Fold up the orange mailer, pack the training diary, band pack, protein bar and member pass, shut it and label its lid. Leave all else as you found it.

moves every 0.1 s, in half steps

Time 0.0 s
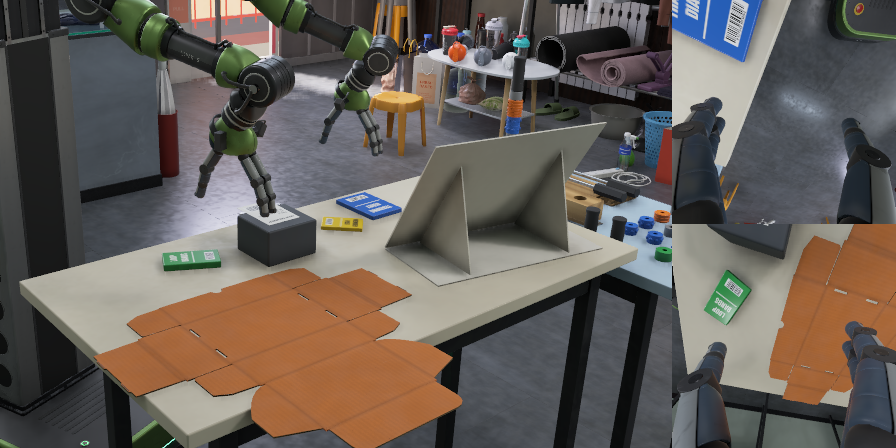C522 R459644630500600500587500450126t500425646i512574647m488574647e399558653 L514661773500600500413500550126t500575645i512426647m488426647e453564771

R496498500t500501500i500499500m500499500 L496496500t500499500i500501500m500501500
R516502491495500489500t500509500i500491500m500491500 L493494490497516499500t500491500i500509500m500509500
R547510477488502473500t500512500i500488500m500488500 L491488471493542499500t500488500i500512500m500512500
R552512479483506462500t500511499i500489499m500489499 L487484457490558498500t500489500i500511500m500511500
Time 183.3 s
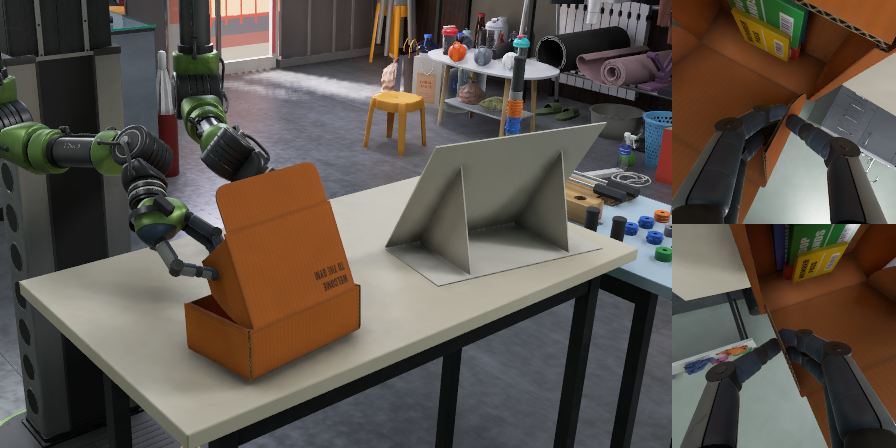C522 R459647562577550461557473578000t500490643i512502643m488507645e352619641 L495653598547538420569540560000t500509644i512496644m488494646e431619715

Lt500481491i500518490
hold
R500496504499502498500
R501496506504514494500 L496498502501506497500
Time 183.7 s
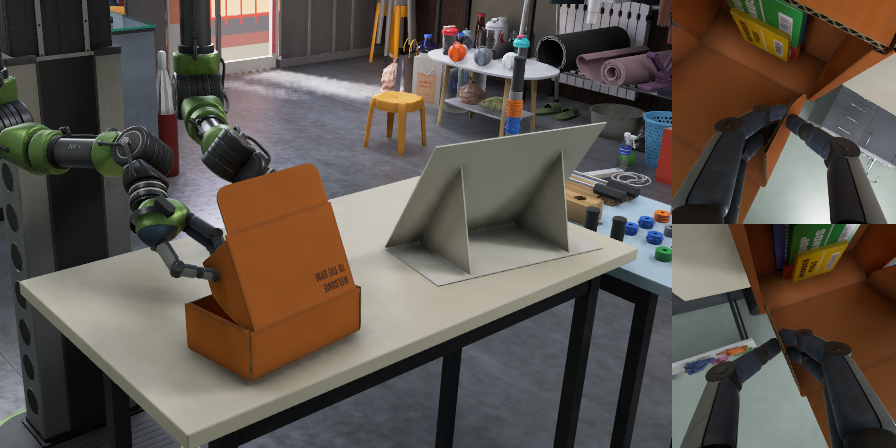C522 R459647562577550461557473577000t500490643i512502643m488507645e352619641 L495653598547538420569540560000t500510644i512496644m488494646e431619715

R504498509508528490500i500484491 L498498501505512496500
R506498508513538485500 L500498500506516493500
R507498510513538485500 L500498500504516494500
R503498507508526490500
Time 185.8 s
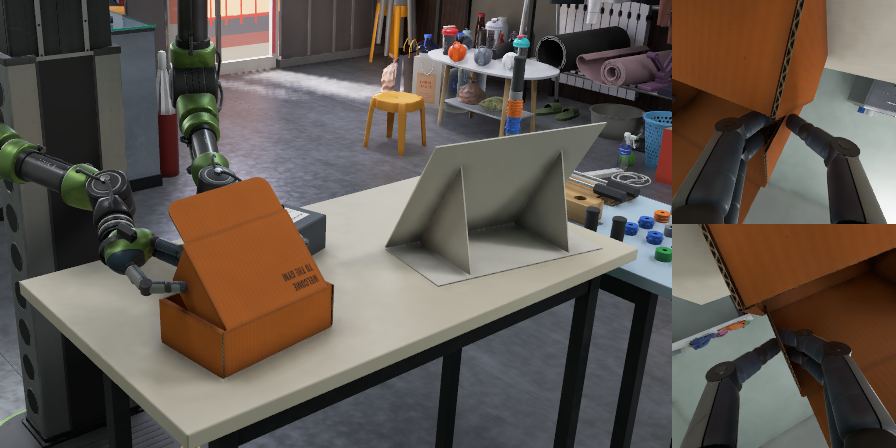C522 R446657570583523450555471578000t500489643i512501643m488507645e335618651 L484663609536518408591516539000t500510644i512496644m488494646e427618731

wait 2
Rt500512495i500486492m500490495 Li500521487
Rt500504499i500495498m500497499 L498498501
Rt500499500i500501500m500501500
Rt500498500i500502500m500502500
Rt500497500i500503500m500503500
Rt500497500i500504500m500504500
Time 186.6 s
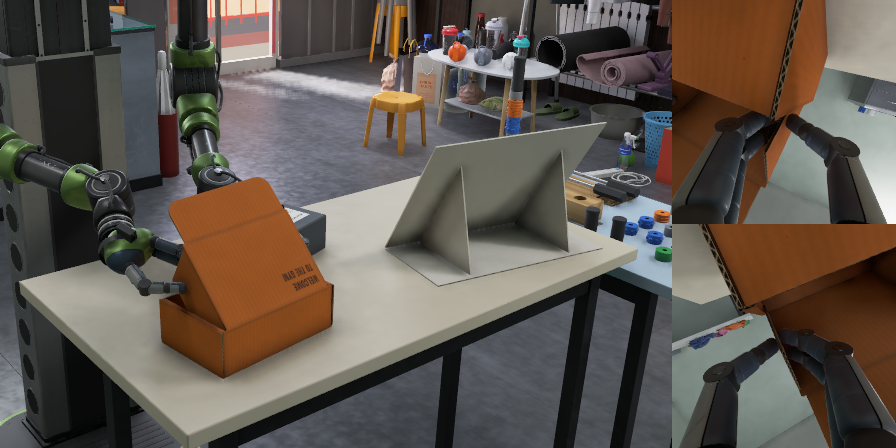C522 R446657570584523450555471578002t500486644i512503644m488509646e335618651 L484663609536518408591515539000t500510644i512496644m488494646e427618730

Rt500486501i500518502m500515501
Rt500476501i500525503m500521501
Rt500481501i500522502m500518500
Rt500493500 Li500521486m500515493
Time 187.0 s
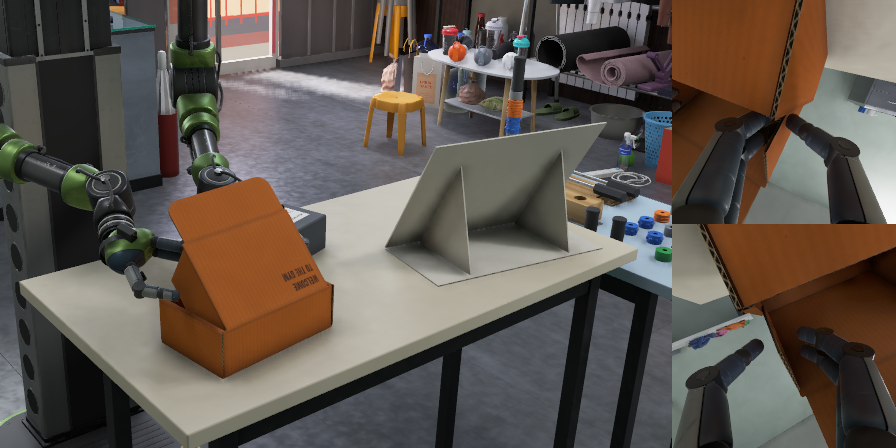C522 R446657570584523450555471578044t500466645i512525646m488528647e335618651 L484663609536518408591515539000t500510644i512496644m488494646e427618731

Rt500501500i500506500
Ri500503500
hold
Lt500483492i500522485
R497498503
R482494513
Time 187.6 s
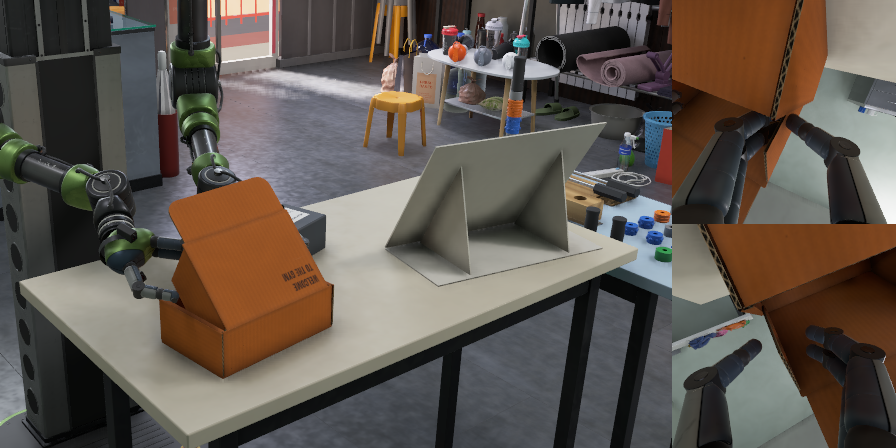C522 R446657570584523450555471578048t500466645i512531646m488532646e335618651 L484663609536518408591515539000t500510644i512496644m488494647e427618731

R466490522
R451486529
R444484527
R427476498
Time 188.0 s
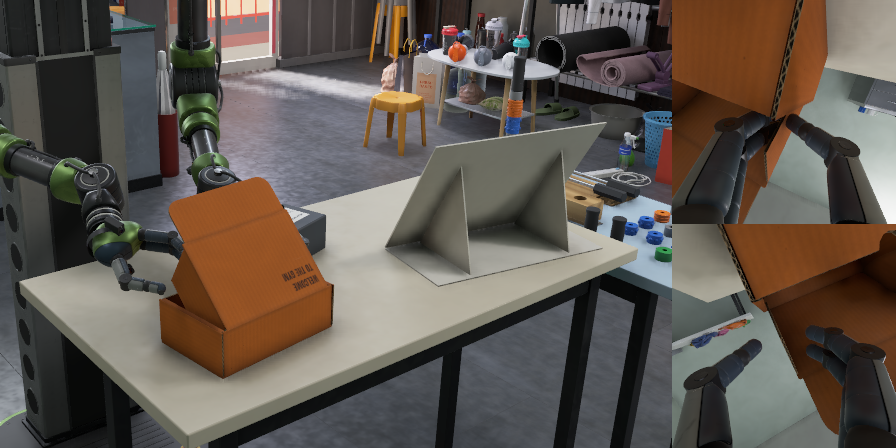C522 R439655574584523450555471578048t500466645i512532646m488532646e328617655 L484663609536518408591515539000t500510644i512496644m488494647e427618731

R411464473498500501500
R411436488494498511500
R430408530490494526500
R461390564485490544500
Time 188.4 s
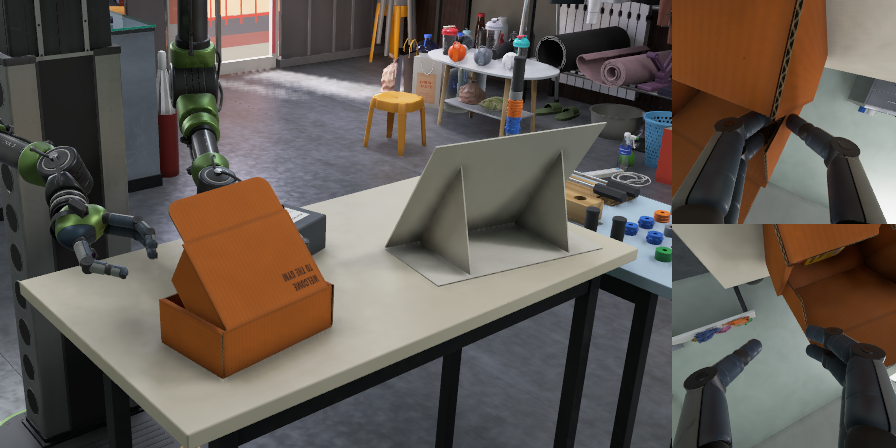C522 R425646573583527451555476580048t500466645i512532646m488532646e319613664 L484663609536518408591515539000t500510644i512496644m488494647e427618731

R489386577480484557500
R520396572480478566500
R544410563479472569500
R565424552481466570500 Lt500484493i500523484
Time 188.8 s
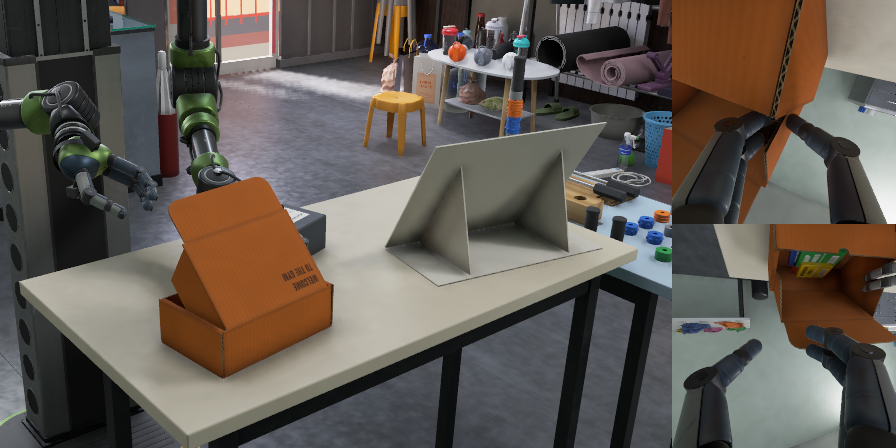C522 R425628585574550455549506587048t500466645i512532646m488532646e314613658 L484662609536518408591515539000t500510644i512496644m488494647e427618730

R578436546483462569500
R588448539487458568500
R595456534489456567500
R600466527492452565500
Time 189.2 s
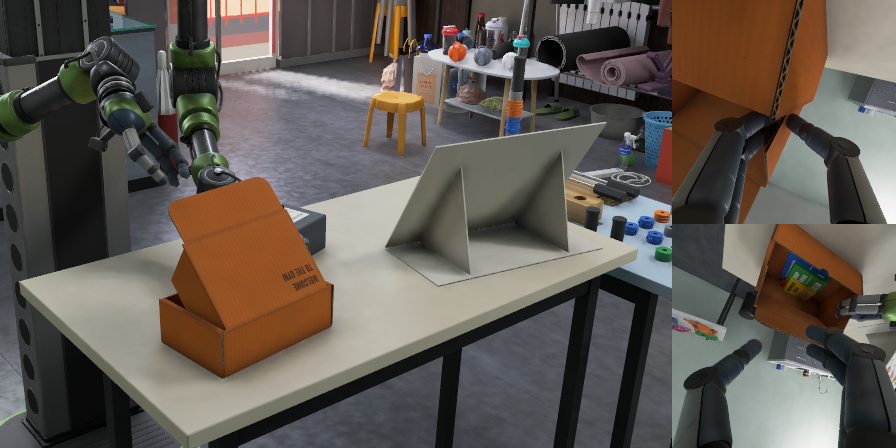C522 R439620592558573465520529594048t500466645i512532646m488532646e334618648 L484662609536518408591515539000t500510644i512496644m488494647e427618730

R603470524493450562500
R602478517497446561500
R601484514500444559500
R598490508506442557500
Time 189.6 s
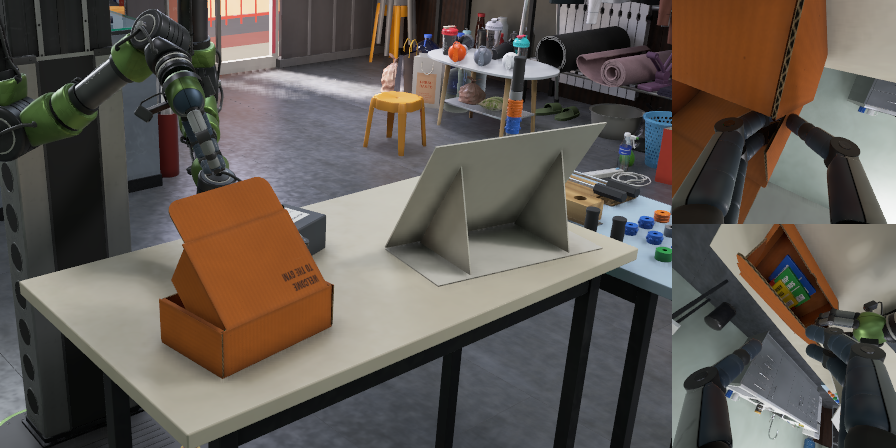C522 R457616596536590477480532593048t500466645i512532646m488532646e362618641 L484663609536518408591515539000t500510644i512496644m488494647e427618730

R592496504509442553500
R578506498512440551500
R558518493514442546500
R529534496512458532500
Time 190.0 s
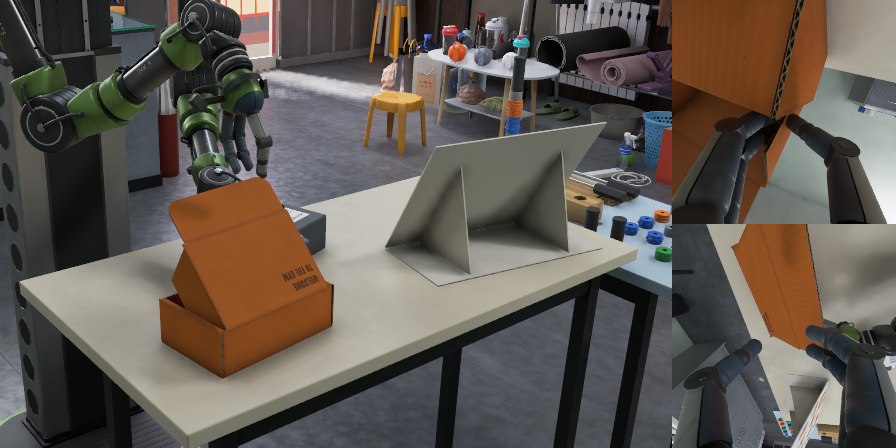C522 R471617596511599491442513580048t500466645i512532646m488532646e384610635 L484663609536518408591515539000t500510644i512496644m488494647e427618731

R504544505
R491544509
R489532509
R492518506
